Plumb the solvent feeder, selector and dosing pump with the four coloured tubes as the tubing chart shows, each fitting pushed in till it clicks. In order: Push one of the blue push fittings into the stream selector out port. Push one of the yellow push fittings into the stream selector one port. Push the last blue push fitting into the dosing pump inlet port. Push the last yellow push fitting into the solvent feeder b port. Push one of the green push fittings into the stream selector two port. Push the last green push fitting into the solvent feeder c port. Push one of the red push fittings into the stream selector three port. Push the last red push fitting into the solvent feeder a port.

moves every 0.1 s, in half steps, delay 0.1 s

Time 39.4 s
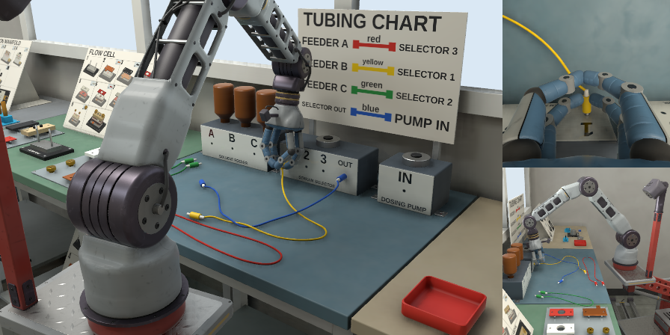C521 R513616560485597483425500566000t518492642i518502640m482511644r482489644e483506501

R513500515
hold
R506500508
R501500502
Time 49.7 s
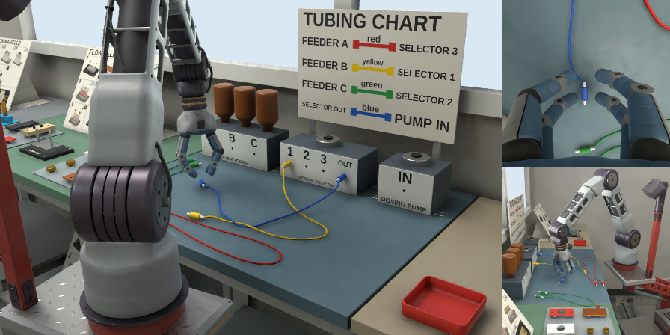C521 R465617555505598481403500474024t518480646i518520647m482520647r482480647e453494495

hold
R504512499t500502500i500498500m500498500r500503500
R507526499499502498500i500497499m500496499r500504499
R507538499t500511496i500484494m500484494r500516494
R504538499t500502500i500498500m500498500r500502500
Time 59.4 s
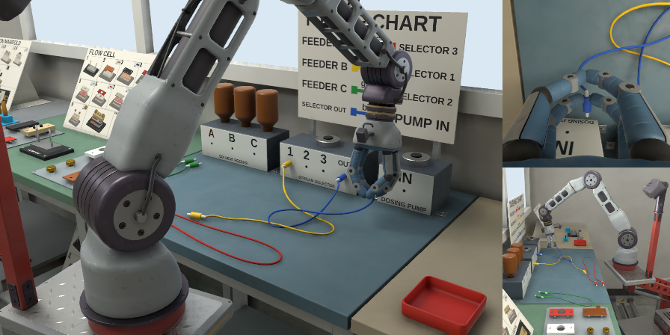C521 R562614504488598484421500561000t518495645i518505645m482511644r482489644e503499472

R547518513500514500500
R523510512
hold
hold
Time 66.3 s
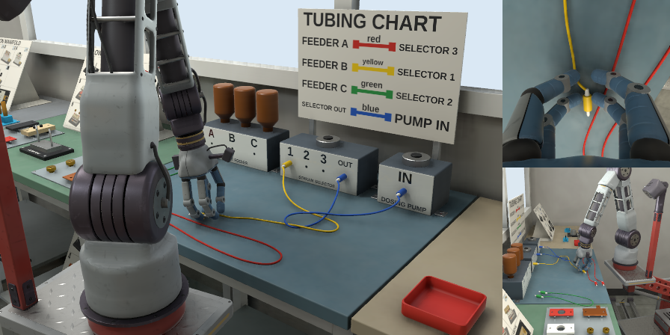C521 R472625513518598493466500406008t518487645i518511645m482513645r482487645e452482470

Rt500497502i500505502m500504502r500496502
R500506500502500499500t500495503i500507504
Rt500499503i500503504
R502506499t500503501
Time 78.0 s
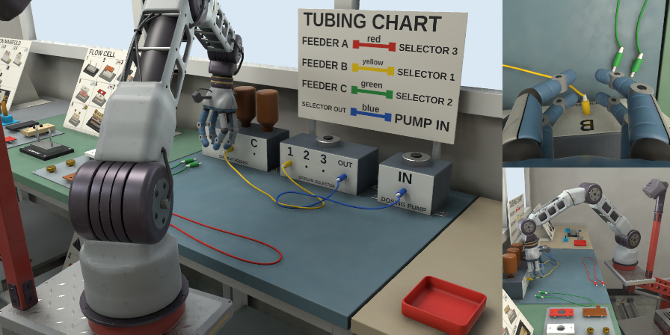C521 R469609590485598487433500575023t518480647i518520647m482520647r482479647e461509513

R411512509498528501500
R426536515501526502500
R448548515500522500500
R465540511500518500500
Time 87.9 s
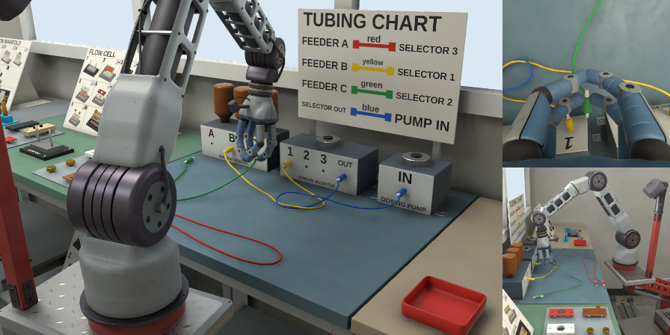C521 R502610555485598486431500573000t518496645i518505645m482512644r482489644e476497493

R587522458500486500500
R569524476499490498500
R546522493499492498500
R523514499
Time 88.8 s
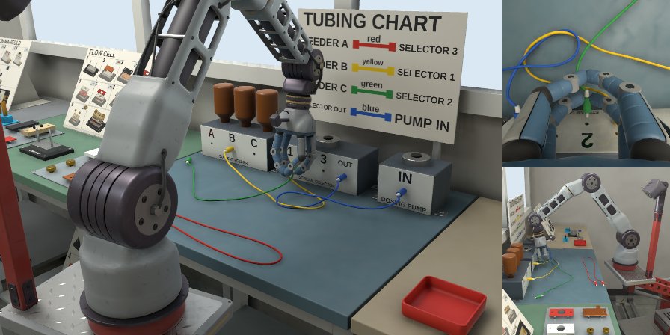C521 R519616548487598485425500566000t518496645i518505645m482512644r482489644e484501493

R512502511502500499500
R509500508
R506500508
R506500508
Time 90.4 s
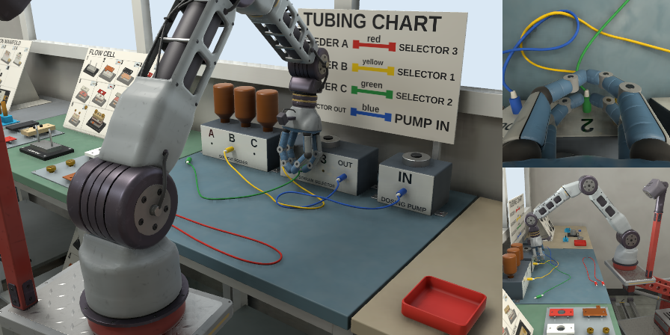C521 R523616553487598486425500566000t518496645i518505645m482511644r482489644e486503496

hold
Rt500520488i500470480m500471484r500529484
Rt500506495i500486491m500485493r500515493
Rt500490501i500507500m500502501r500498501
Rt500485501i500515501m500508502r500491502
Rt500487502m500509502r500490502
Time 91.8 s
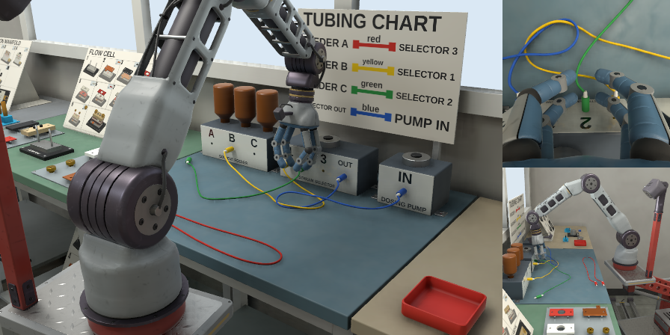C521 R519611552488598486424500565023t518480647i518519646m482520647r482479647e481499492

R410478542498484501500
R407490557498480501500
R406496566500478500500
R409500566500478500500
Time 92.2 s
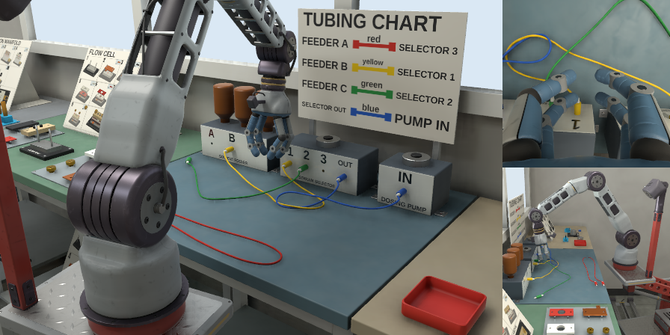C521 R501607560490598484417500556023t518480647i518519646m482520647r482480647e472499497

R410500567500478500500
R410500567498478501500
R409500569500476503500
R410502567501476502500
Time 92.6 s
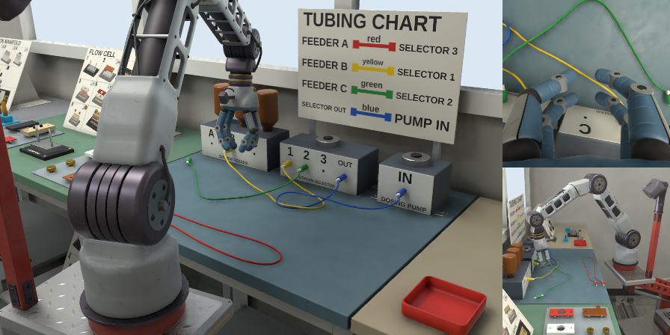C521 R483606574492598482409501542023t518480647i518519646m482520647r482480647e464503505

R410504567501476502500
R410510567500478500500
R413516568500478500500
R419526563500478500500
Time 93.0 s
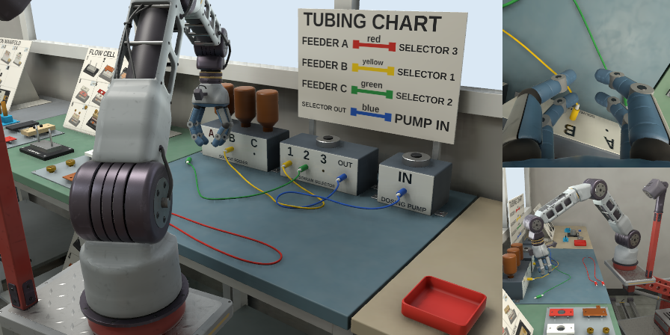C521 R465608587495598481404501526023t518480647i518519646m482520647r482480647e455510515

R429536555501478502500
R442538543501482502500
R460532531500488500500
R479524518500492500500
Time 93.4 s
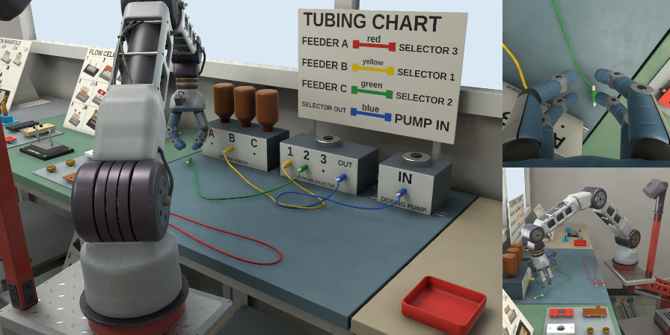C521 R451614598498598480401500512023t518480647i518519646m482520647r482480647e449520523

hold
hold
hold
hold
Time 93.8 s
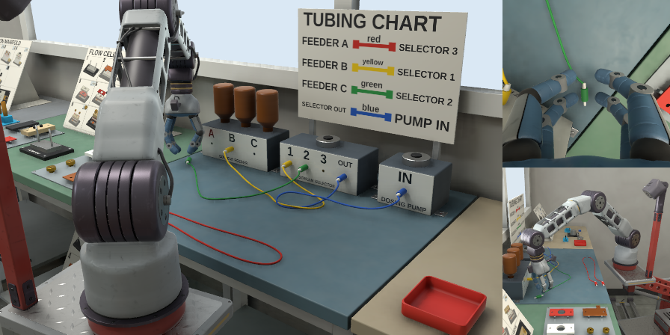C521 R450617599498598480401500510023t518480647i518519646m482520647r482480647e448521524

R503514500t500502500i500499500m500498500r500503500
R506528500500498500500t500502499i500497499m500496499r500504499
R507538499t500510497i500486496m500486495r500514495
R504538499t500502500i500498500m500498500r500501500
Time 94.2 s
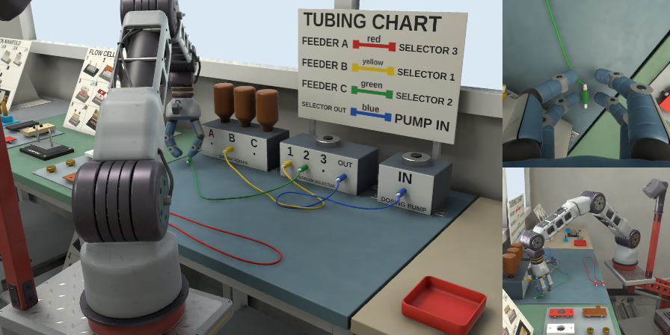C521 R451621599498598480400500509016t518484646i518515645m482515645r482485646e449523525

R503534500t500505499i500493498m500493498r500508498
R500524500t500497502i500505502m500505502r500495502
R500512500r500496501
Rm500504502r500495502
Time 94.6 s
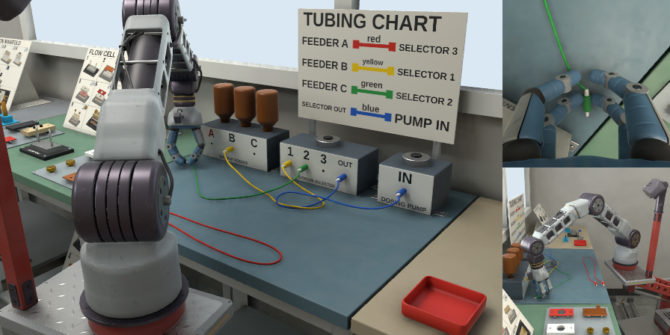C521 R451626599498598480400500509014t518485646i518514646m482514645r482487645e449524526

Rt500501501i500500501
Rt500505500i500496500r500497501
Rt500506500m500503501
Rt500506499i500495500
Rt500506500i500495500
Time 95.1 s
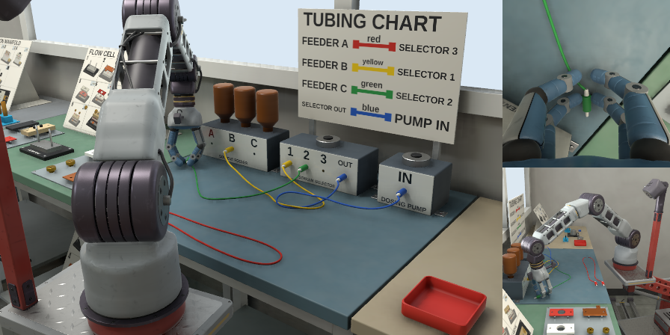C521 R451626599498598480400500509007t518489647i518512646m482514645r482486645e449524526

Rt500505500
Rt500504500i500495500
Ri500495500
Rt500504498i500495498m500497500r500503500
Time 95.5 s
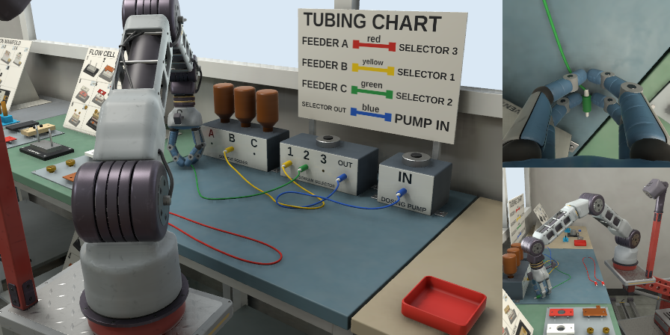C521 R451626599498598480400500509000t518495647i518507647m482514645r482486645e449524526

R500510500t500512494i500484491m500485495r500515495
R500514500t500521487i500472481m500473486r500527486
Rt500526483i500465474m500466479r500534479
Ri500466476m500467480
R502500499i500466476r500532481
R502488499m500468481
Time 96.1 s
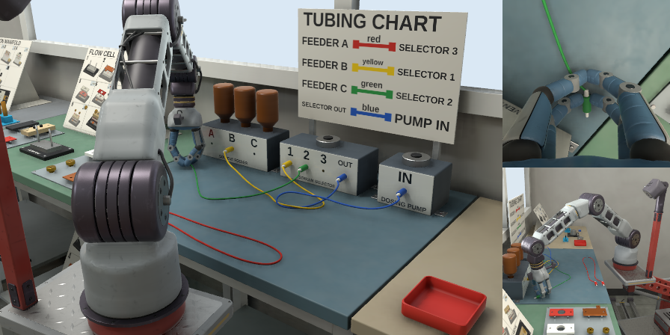C521 R451626599498598481400500509000t518496645i518506645m482511644r482489644e449524526

R500478500
R498472501
R500472500
R499474498
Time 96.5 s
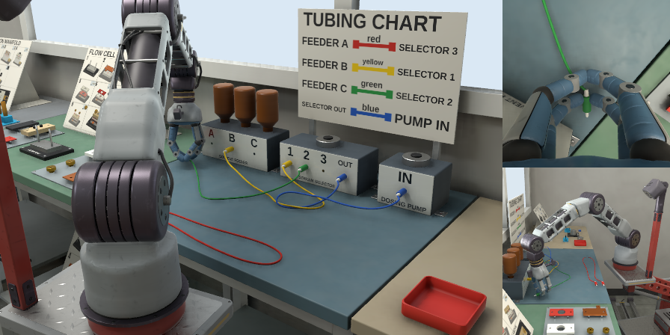C521 R451621599498598480400500509000t518496645i518506645m482511644r482489644e449522525

R500482500
hold
hold
hold
R507486489
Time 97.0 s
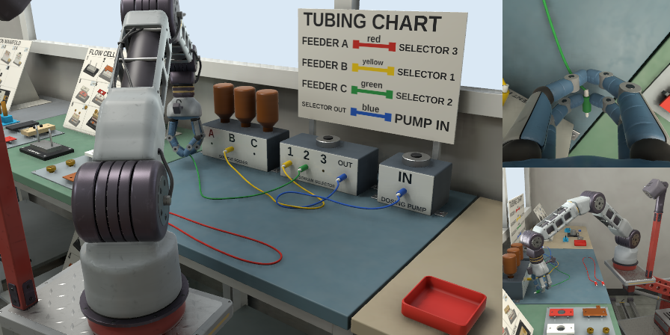C521 R451619599498598480400500509000t518496646i518506645m482511644r482489644e449522524

R515468477
R530452461503508500500
R547454450500518500500
R568466441500528500500
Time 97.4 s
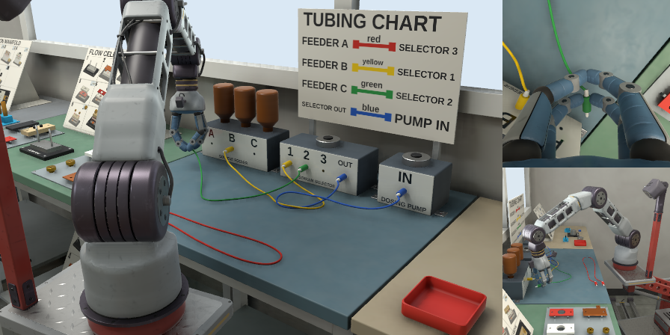C521 R456611592497598481401500515000t518496645i518506645m482511644r482489644e452513517

R580484440500538500500
R588500439500546500500
R589512444500550500500
R588522455500548500500
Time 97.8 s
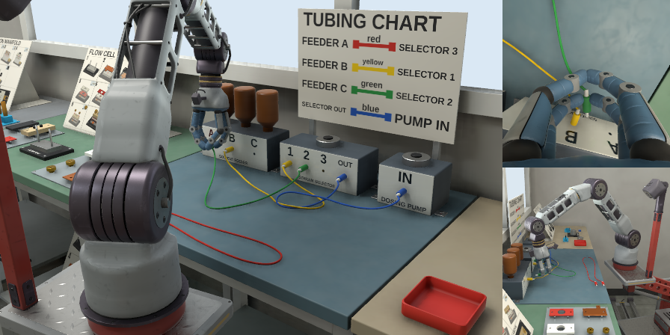C521 R473610581492598483410500543000t518496645i518506645m482511644r482489644e461506509

R579526467500544500500
R561528483500534500500
R542524494499524498500
R521514500499512498500
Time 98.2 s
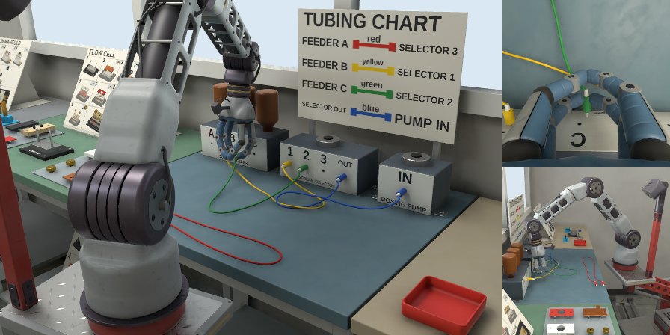C521 R486615576487598485424500565000t518496645i518506645m482511644r482489644e469506507

R507506502
hold
R500500500500500500500
R500500500
R504500502
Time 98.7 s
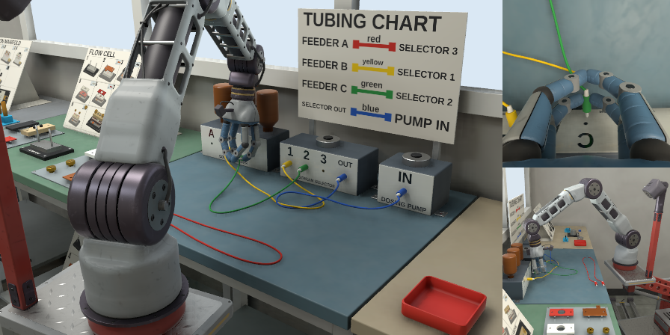C521 R487616576487598485425500566000t518496645i518506645m482511644r482489644e470507508

R509502505
R512500508500502500500
R511500509
R508500509
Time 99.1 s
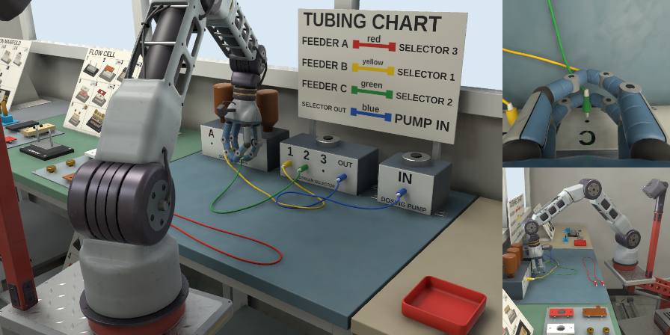C521 R489616577487598485425500567000t518496645i518506645m482511644r482489644e471508509

R506500508
R506500508
R508500509
R509500511
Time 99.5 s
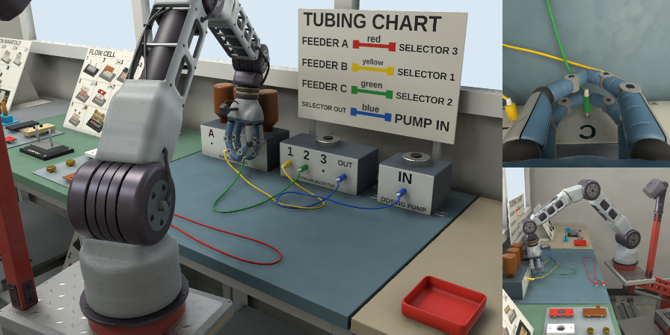C521 R490616579487598485425500567000t518496645i518506645m482511644r482489644e471509510

R509500511
R510500512
R512500514
R513498512
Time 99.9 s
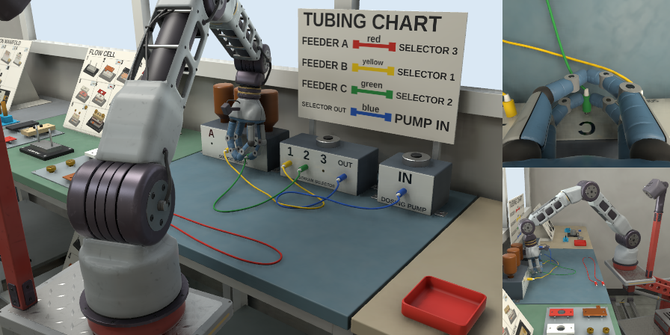C521 R491616581487598485425500567000t518496645i518506645m482511644r482489644e472511511

hold
R504500505
R499500498
R496500495
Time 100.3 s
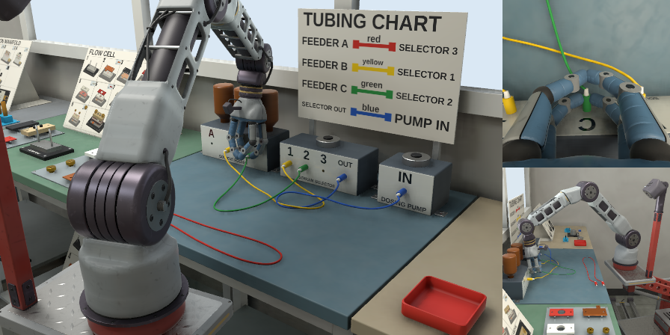C521 R492616581487598485425500567000t518496645i518506645m482511644r482489644e472511511

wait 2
Rt500524484
Rt500515490i500476485m500477488r500523488
Rt500498498i500497496m500494498r500506498
Rt500485501i500512501m500507502r500493502
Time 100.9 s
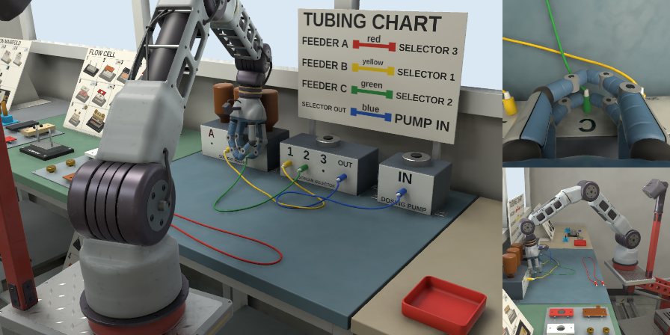C521 R492616581487598486425500567000t518496645i518506645m482511644r482489644e472510511

Rt500485501i500514501m500509502r500491502
Ri500513503m500509502r500490502
Rm500505501r500494501
Rr500499501
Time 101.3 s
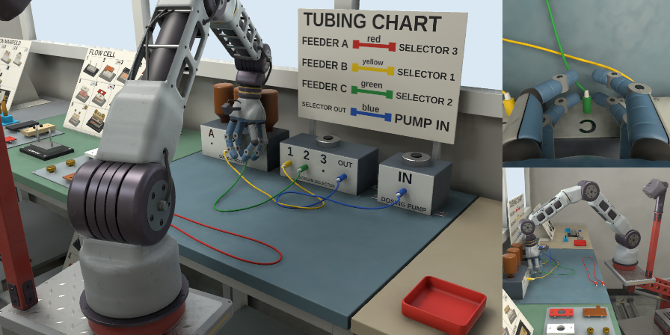C521 R491616580487598486425500567022t518480646i518518646m482520646r482480646e472510511

R499498498i500501500m500499500r500501500
R494484492m500499500
R483468483500498500500
R463458466500488500500
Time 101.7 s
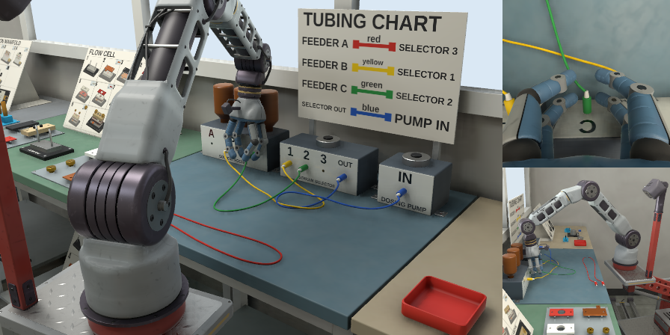C521 R491614579487598486425500567024t518480646i518520647m482520647r482480647e471508508

R445462447498476501500
R431472433498460501500
R421484428498448501500
R416492425500436500500
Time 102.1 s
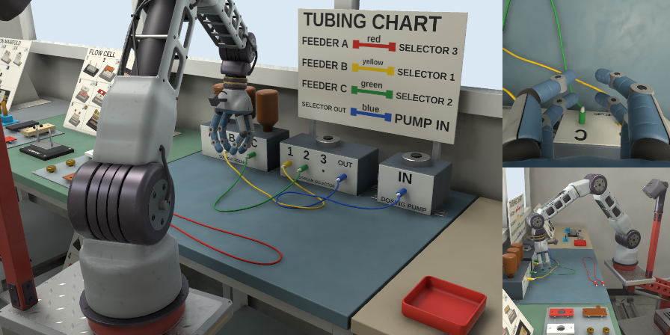C521 R479608568490598483413500550024t518480646i518520647m482520647r482480647e462497498

R414496423499430498500
R414498423497428500500
R414500426497428500500
R416502425498428501500
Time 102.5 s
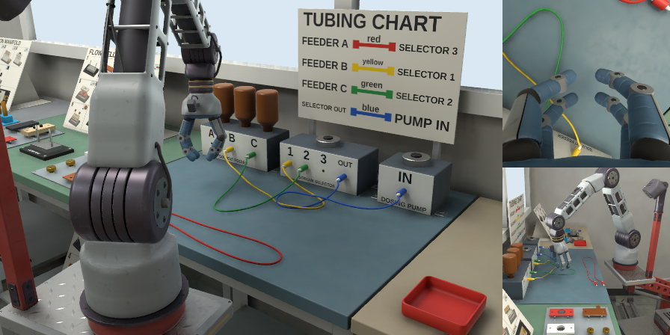C521 R462607552500598480400500504024t518480646i518520647m482520647r482480647e452489487

R413504424498426501500
R414512423498426501500
R417520426499428498500
R426530434500434500500
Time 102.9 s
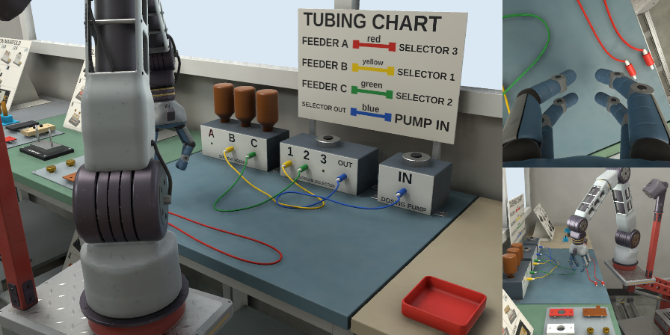C521 R445609537510598482411500453024t518480646i518520647m482520647r482480647e443484476

R437536443498442501500
R454536458498454501500
R470530473498466501500
R485518489500482500500
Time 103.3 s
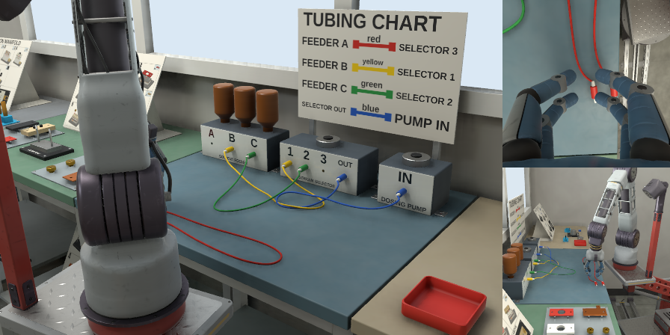C521 R434615526516598487435500424024t518480646i518520647m482520647r482480647e438483473

R495508497500494500500
hold
hold
hold
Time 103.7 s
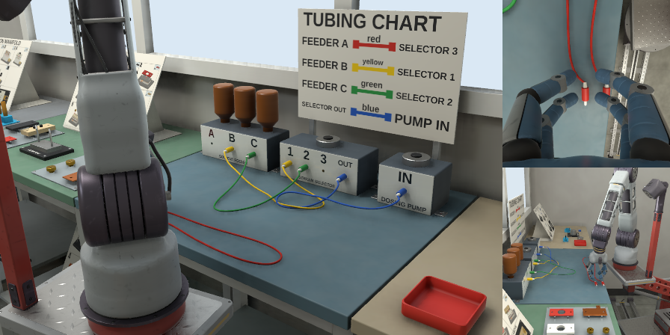C521 R433617525517598487439500420024t518480646i518520647m482520647r482480647e437484474

R504512502t500502500i500497500m500497500r500503500
R505526503i500496499m500496499r500504499
R504536502t500510497i500483494m500483494r500517494
R503536500t500501500i500499500m500499500r500502500
R503532500t500503499i500495499m500495499r500505499
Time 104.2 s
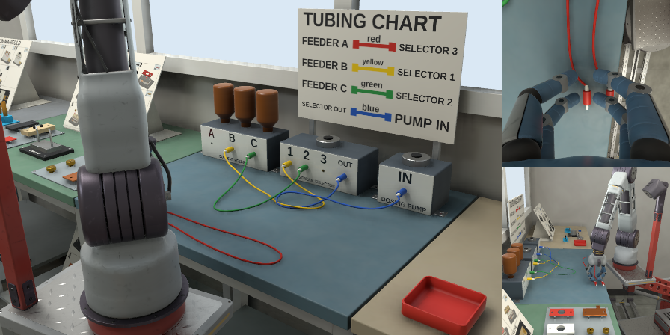C521 R434622526517598487439500421009t518486645i518511644m482511644r482489644e437486479

R501522502t500497502i500507503m500507503r500493503
R500512500m500505502r500495502
Rr500495502
Rt500502501i500497501r500497502
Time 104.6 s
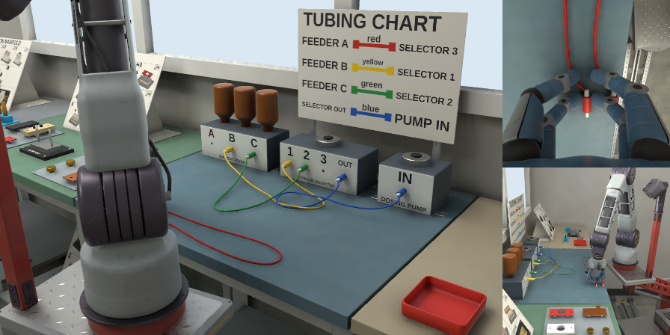C521 R434625526517598488439500421016t518483646i518515646m482514645r482487645e436486481

Rt500505500
Rt500505500i500495500m500503502
Rt500506500i500494500
Rt500505500i500494500
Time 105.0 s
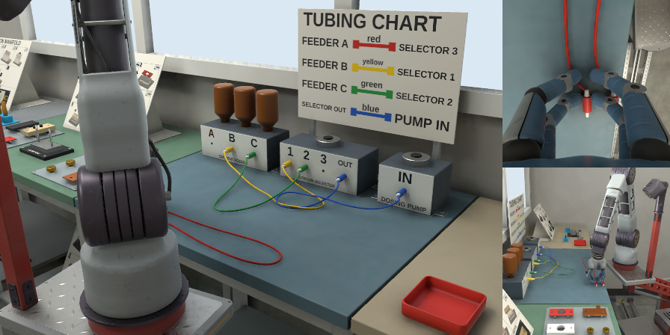C521 R434625526516598488439500421007t518488647i518512647m482514645r482487645e436486481

Rt500505500i500494500
Rt500502499i500498499m500502501r500498501
Rt500506497i500490495m500492498r500508498
Rt500515491i500477486m500479490r500521490
Rt500523486i500467477m500467482r500533481
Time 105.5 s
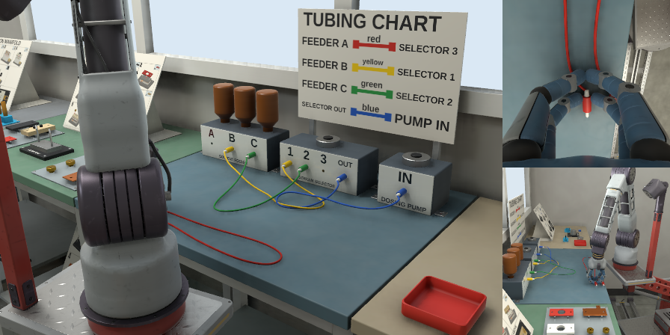C521 R434625526516598488439500421000t518494645i518505645m482512645r482489645e436486481

Rt500524485i500466475m500466479r500534479
hold
Rm500467480
hold
hold
R500504500498500501500
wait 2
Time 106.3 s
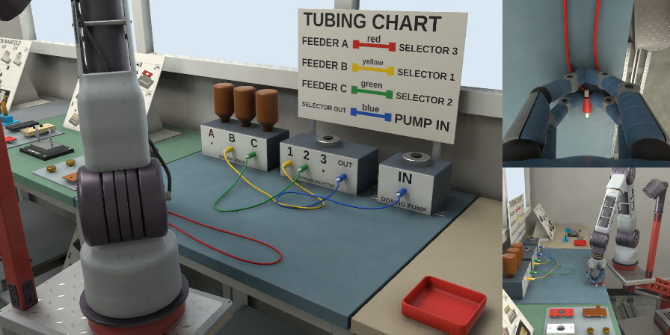C521 R434626526516598487439499421000t518495645i518504645m482512644r482489644e436487481

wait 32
R500506500
R500510500
R500512500
hold
R500506500
R500494500
R499484498
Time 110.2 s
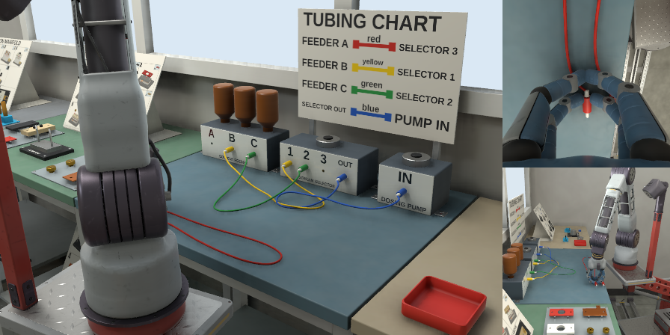C521 R434625526515598487439499421000t518495645i518504645m482512644r482489644e437486481

R499476498
R500472500
R501472502
R500476500
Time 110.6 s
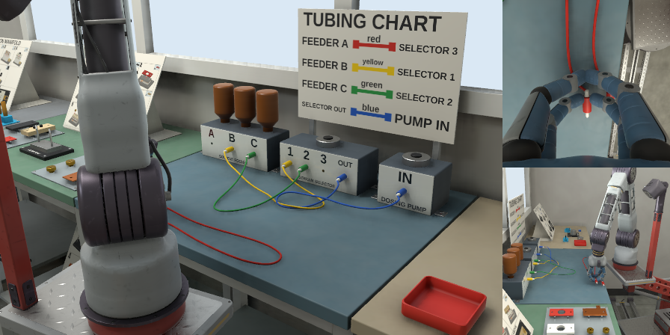C521 R434620526516598487439499421000t518495645i518504645m482512644r482489644e437485476

hold
hold
hold
hold
R511484507
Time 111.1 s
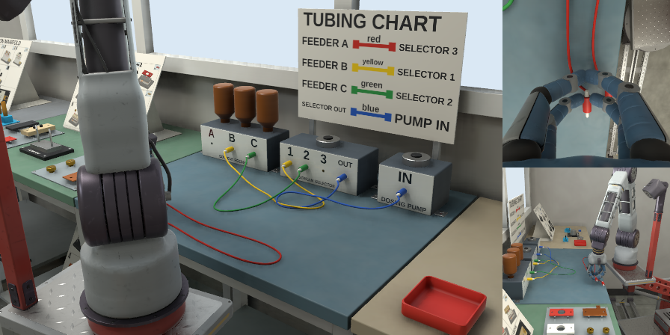C521 R434619526516598487439499421000t518495645i518504645m482512644r482489644e438484475

R526468515502502499500
R546456527502510499500
R562454537499518498500
R580460545499530498500
